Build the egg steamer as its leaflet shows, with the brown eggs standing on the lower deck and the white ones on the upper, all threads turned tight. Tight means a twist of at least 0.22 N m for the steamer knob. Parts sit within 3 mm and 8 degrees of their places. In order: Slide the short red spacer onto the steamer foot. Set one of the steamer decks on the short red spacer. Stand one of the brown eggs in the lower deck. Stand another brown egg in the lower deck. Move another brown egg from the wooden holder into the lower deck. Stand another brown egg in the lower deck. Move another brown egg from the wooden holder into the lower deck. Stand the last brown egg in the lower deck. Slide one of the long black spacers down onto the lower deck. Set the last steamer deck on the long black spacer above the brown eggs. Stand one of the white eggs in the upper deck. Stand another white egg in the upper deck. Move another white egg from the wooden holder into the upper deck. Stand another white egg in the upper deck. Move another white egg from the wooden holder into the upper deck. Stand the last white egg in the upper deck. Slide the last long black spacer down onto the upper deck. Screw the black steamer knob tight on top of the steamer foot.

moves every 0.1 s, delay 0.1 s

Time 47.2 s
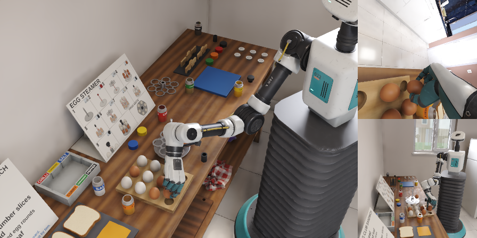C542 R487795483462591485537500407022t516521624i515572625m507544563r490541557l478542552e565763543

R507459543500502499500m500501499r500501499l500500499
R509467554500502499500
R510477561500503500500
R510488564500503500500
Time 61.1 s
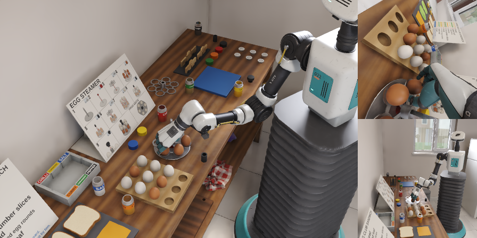C542 R481802542471590532430503428032t515514624i515579625m507543574r490541566l478540559e580776575

R500471491498502498500t500499500i500501500
R499473477494507495500
R498477463490511492500
R497482452487514491500
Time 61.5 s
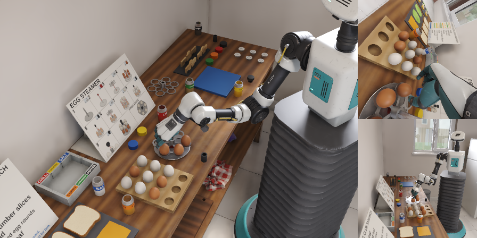C542 R481790537476593529427503432033t515514624i515580625m507543574r490540566l479539560e575774569

R497486449485515491500
R498490454486513492500
R498493463488511494500
R499497472490509496500
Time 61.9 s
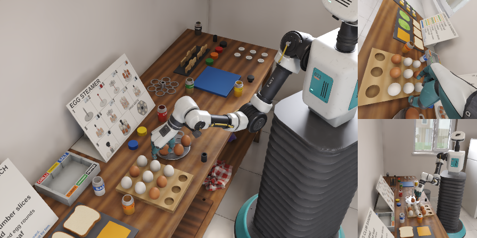C542 R480785516494599512415501448033t515513624i515580625m507543574r490540566l479539560e570768550

R500500480493506497500
R501502486495504499500
R501503491497502500500
R501503496499501500500
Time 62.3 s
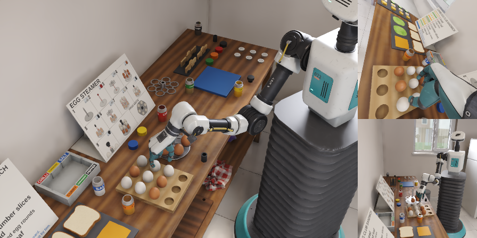C542 R479785506500600501410500457033t515513624i515580625m507543574r490540566l479539560e569766545

R501501499
hold
hold
hold
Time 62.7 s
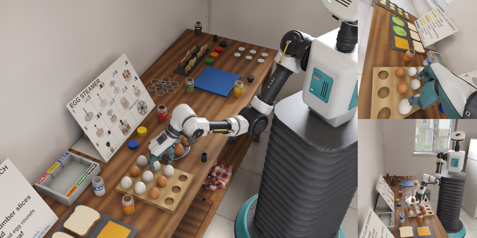C542 R479787505500600500409500458033t515513624i515580625m507543574r490540566l479539560e569766544

R501508495
R500518491
R500528491
R500533493499500500500
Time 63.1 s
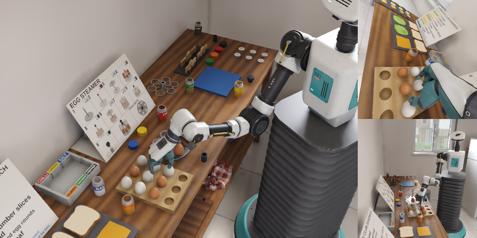C542 R479792503500600500409500458033t515513624i515580625m507543574r490540566l479539560e570766543

R501531497
R501522499
R502513500
R502506500
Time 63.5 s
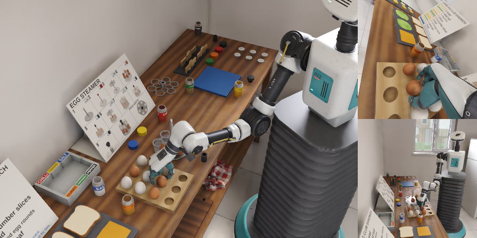C542 R479805501500600500409500457033t515513624i515580625m507543574r490540566l479539560e572767544

hold
hold
Rt500505500i500495500
hold
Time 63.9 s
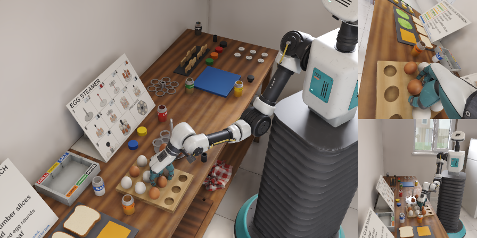C542 R479806501500600499409500458033t515513624i515580625m507543574r490540566l479539560e573768545

Rt500505500i500495500
Rt500504500i500495500
Rt500504500i500495500
Rt500504500i500499500
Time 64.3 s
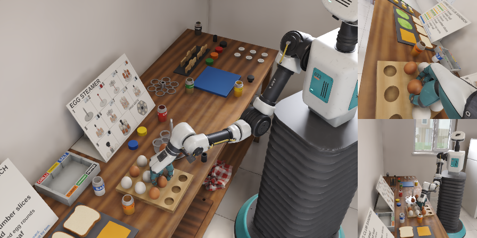C542 R479806501500600499409500458024t515519624i515574625m507543574r490540566l479539560e573768545

Rt500501500
Rt500504499i501494499l500500499
Rt501509498i502487498m500500497r500500497l500500498
Rt501514497i502484497l501500497
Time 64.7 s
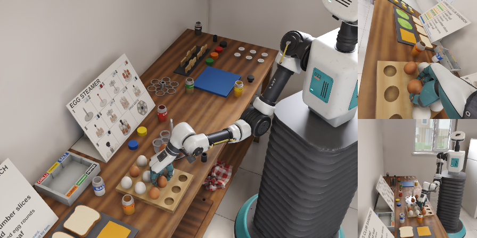C542 R479806501500600499409500458022t515521624i515573625m507543574r490540566l479539559e573768545

Rm500500497r500500497
Rm500500497r500500497l501501497
Ri502485497m500500497r500500497
Rm500500497r500500497l500500498
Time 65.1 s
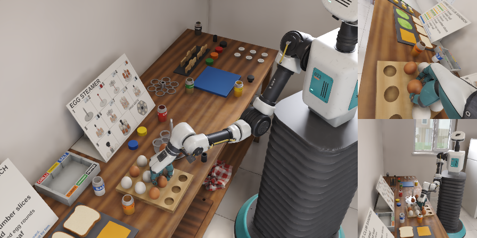C542 R479806501500600499409500458021t515521624i515572625m507543569r490540562l479539556e573768545

Rm500500497r500500497l500500498
hold
Ri501485497m500500497r500501497l500501498
hold
hold
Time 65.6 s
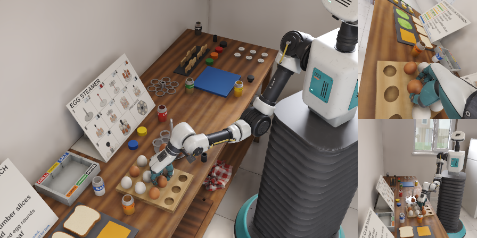C542 R479806501500600499409500458021t515521624i516572625m507543566r491540558l479540553e573768545

Rt502514497m500501498r499501499l500501499
hold
hold
R502487500m500501500r500502499l500501499
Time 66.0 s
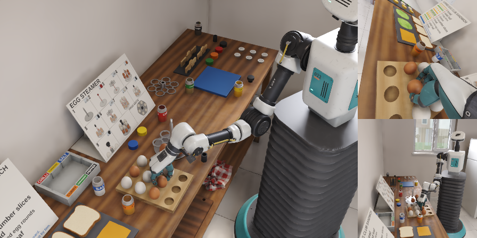C542 R479806501500600499409500458022t516522624i515572626m507544563r490541557l478541551e573768545

R501475501
R499467505
R496467513500501500500
R492468529500502500500
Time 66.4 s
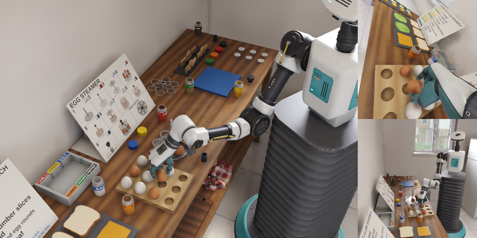C542 R478796503500600499409500458022t516521624i515572626m507545563r490543556l478542551e571767544

R488468544500502500500
R487471554500502500500
R489475560500503500500
R492479563500503500500
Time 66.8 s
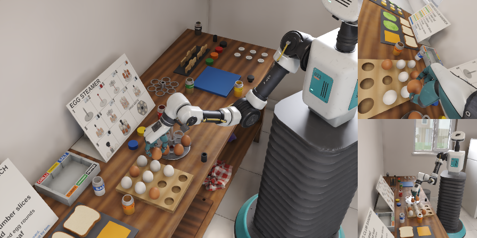C542 R473784523499600499408499461022t516521624i515572626m507545563r490543556l478542551e564767557

R496482563500503500500t500514497
R502486563
R509489559501502500500
R516495551501502500500
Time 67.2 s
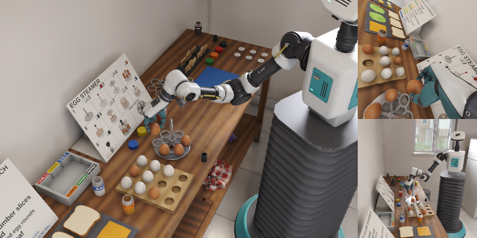C542 R472778551499600500407499465022t516521624i515572626m507545563r490543556l478542551e560764588

R523502539500502500500
R531510528
R536516517500501500500
R536521509500501499500
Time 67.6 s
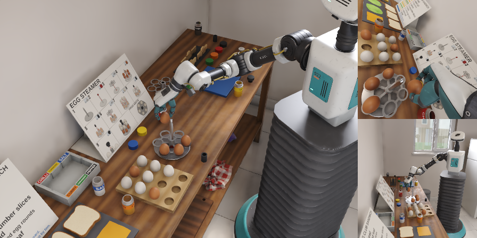C542 R483780567499600500406499467022t515521624i515572626m507545563r490543556l478542551e567751621

R531522503
R522521500
R514518499
R507514499
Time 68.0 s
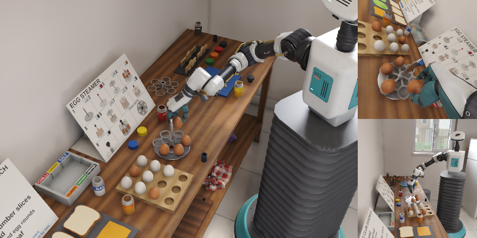C542 R494790569500600500405500468022t515521624i515572626m507545563r490543556l478542551e576745633

R502510499
R500505499
R501502499
hold
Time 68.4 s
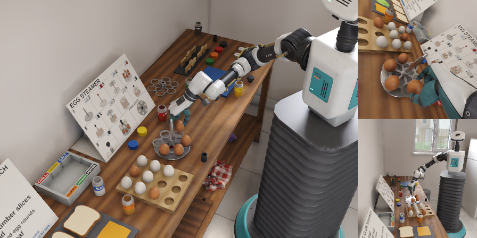C542 R495794569500600500405500468022t515521624i515572626m507545563r490543556l478542551e579750630

hold
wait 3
R499499498
hold
hold
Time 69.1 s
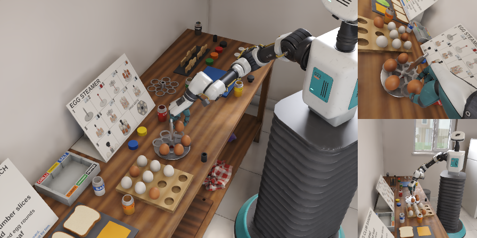C542 R495795569500600500405500468022t515521624i515572626m507545563r490543556l478542551e580751630

hold
R500506500500500501500
R499513499
R500515499500500502500
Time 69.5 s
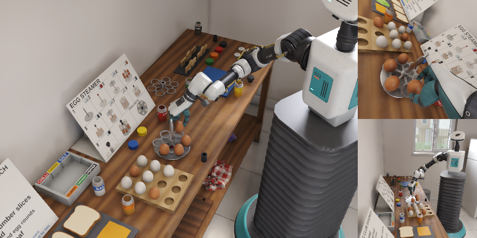C542 R495796569499600500405499468022t515521624i515572626m507545563r490543556l478542551e580752629

R500513499
R501510499
R501506499t500510498i501489497
Rt500503499i500496499
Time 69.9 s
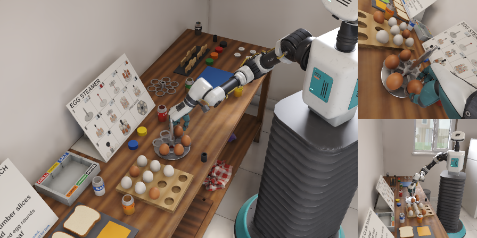C542 R495802569498600500405498468022t515521624i515572626m507545563r490543556l478542551e584759624

Rt500499500i500501500
R500499499t500498500i500504500
Rt500496500i500505500
Rt500494500i500507500m500499505r500498504l500498504
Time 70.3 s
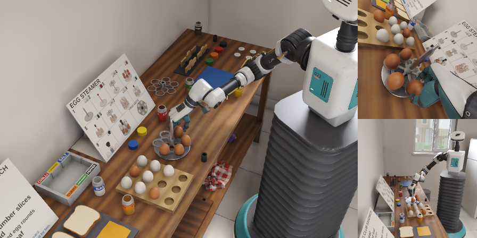C542 R495803569498600500405498468025t515519624i514574625m507545563r490543556l478542551e585759624

Ri500504500m500499506r500499504l500499503
Rt500498500m500500506r500498507l501498506
Rm500500506r500500504l500500503
Rm500499505r500500503l500500503
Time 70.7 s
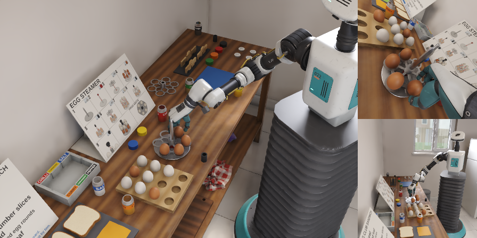C542 R495803569498600500405498468033t515514624i514579625m507544569r490541560l478540554e585759624

Rr500500502l500500502
Rr500500502
Rm499500501
R501496499r500500502l501500501
R500487499m500500501r500499501
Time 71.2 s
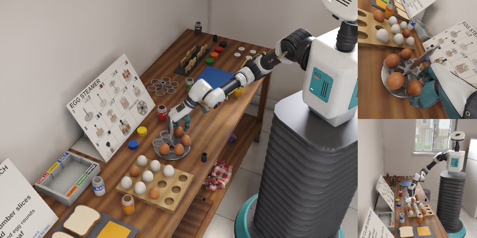C542 R495803569498600500405498468032t515514624i514579625m506543574r490541565l478540558e585759624

R500477499r500499501l500499501
R497469500l500499501
R492465500500499500500
R479463500500497499500
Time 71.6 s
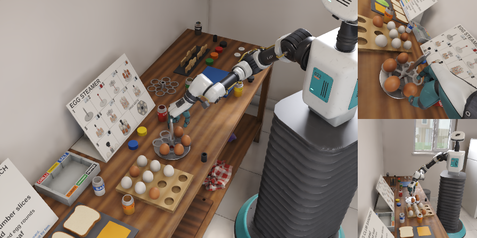C542 R494795569497600500405498468032t515514624i514579625m506543574r490540566l478539559e580752629

R467463498500495499500
R464469492500495500500
R467476484500494500500t500499500i500501500
R473482472500494500500
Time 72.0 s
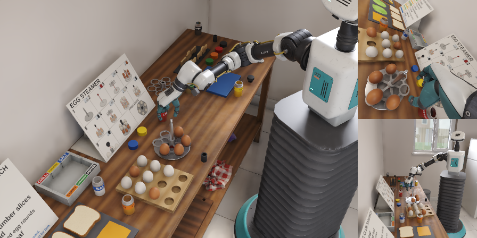C542 R480779567498600500408498461032t515514624i514579625m506543574r490540566l479539560e565749622

R476485462500494500500
R481491450500494500500
R485495440501494500500
R490499435501494500500
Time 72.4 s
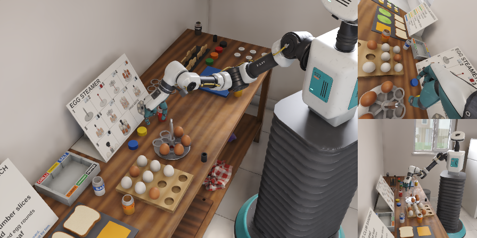C542 R471775552499600499411499453033t515513624i514580625m506543574r490540566l479539560e558759597

R495502435500495500500
R499505436500495501500
R502506438500496501500
R505509440500496501500
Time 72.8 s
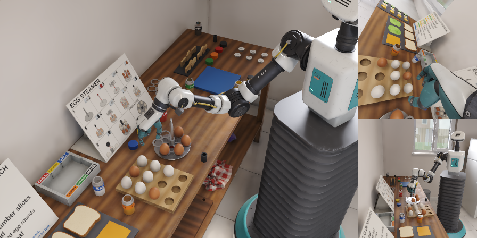C542 R468776524500600499416500446033t515513624i514580625m506543574r490540566l479539560e555761563

R506510445500497501500
R506510455500498500500
R506510465500498500500
R506509475500498501500
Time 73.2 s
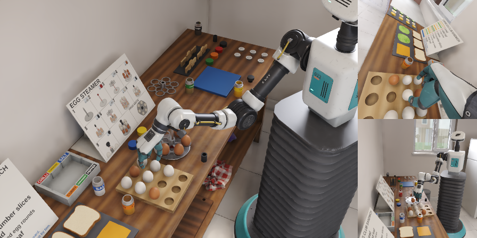C542 R470781500500600500419500442033t515513624i514580625m506543574r490540566l479539560e558758543

R505508481
R504506488
R503504492500499500500
R502503496
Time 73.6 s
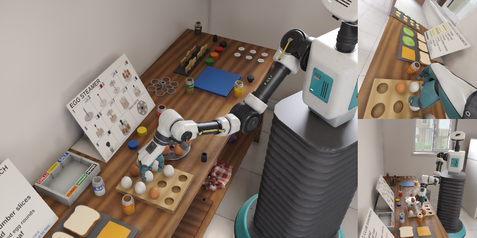C542 R471785491500600500420500441033t515513624i514580625m506543574r490540566l479539560e560757538

hold
hold
hold
hold
hold
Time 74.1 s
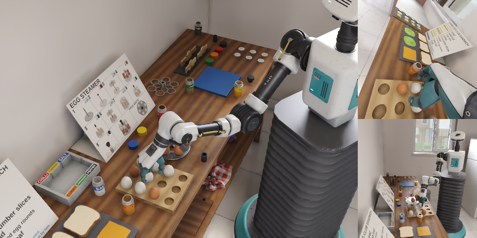C542 R471786490500600500420500440033t515513624i514580625m506543574r490540566l479539560e560756537

R502499500
R502498501
hold
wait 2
R502508495
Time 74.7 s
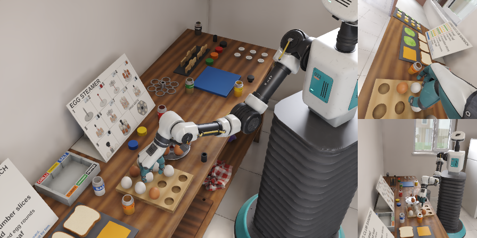C542 R472786491500600500420500440033t515513624i514580625m506543574r490540566l479539560e561757537

R503519492
R503529492
R502533494
R502530496
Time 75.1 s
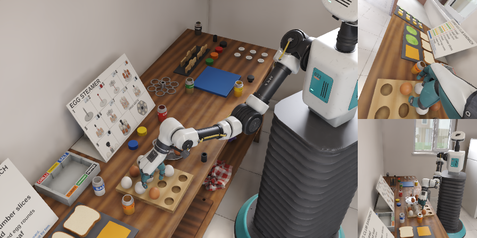C542 R472794488500600500420500440033t515513624i514580625m506543574r490540566l479539560e562757537

R502523499
R502513500
R501505500
R501500500
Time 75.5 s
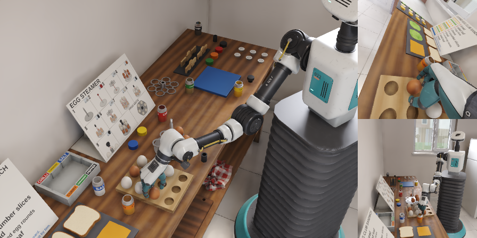C542 R472805487500600500420500440033t515513624i514580625m506543575r490540566l479539560e563758537

hold
Rt500505500i500495500
hold
Rt500505500i500495500
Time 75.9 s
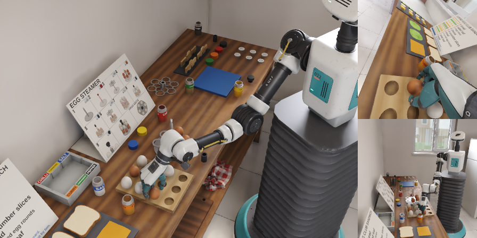C542 R472806488500600500420500440030t515515624i514578625m506543574r490540566l479539560e563758537

Rt500504500i500495500
Rt500503500i500495500
Rt500503500i500498500
Rt500503500i501500500
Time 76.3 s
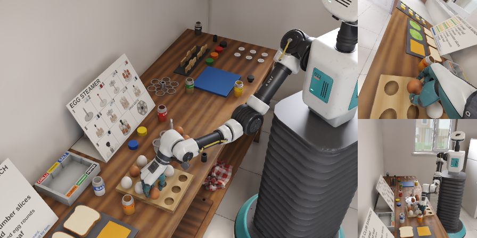C542 R472806487500600500420500440023t515520624i514573625m506543574r490540566l479539560e563758537

Rt500504500
Ri501494499m500500499
Rt501508499i501488498m500500497r500500497l501500498
Rt501512497i501483496
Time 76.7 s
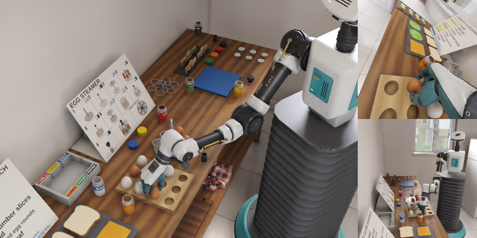C542 R472806488500600500420500440021t515522624i515573625m507543573r490540565l479539559e563758537

Rt501513497i501485497m500500497r500500497l501500497
Rt501514497i502485497m500500497r500500497l501500497
Rm500500497r500500497
Rm500500497r500500497l500500498
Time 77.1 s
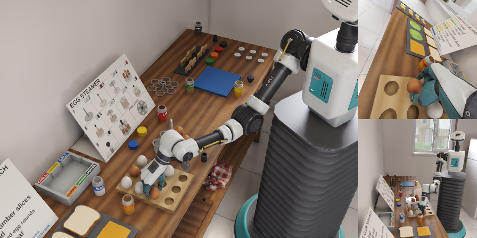C542 R472806487500600500420500440021t515522624i515572625m507543570r490540562l479539556e563758537

R501497500m500500497r500500497l500500498
R502487500
R501475501m500500497r500501497l500501498
R499468505
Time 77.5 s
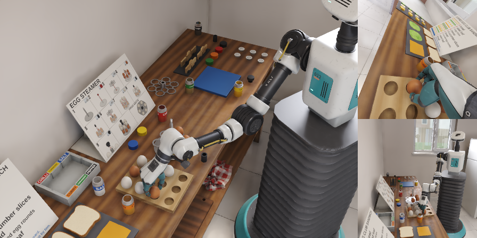C542 R472803488500600500420500440021t515522624i515571625m507543566r490540559l479539554e563758537

R497466513
R493467530m500501498r499501499l500501499
R489469547
R488473558
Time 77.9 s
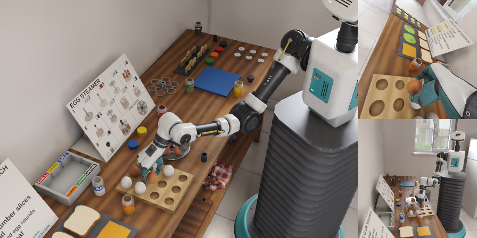C542 R470789497500600500420500440021t515522624i515571625m507544564r490541557l479541552e560758540

R490476562t502514497m500501499r500502499l500501499
R493480565
R495483565
R498487567
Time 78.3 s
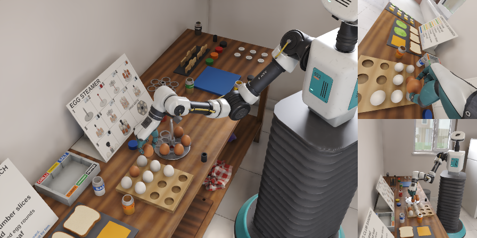C542 R465780524500600500420500440021t516522624i515571625m507545562r490543556l478542551e554760561

R502490567
R507495564
R512499560
R518505548
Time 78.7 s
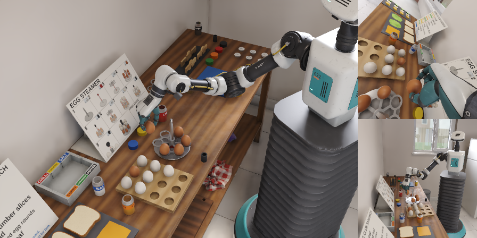C542 R467778556500600500420500440022t516522624i515571625m507545562r490543556l478542551e555756601

R523511536
R526519523
R525523513
R520523507
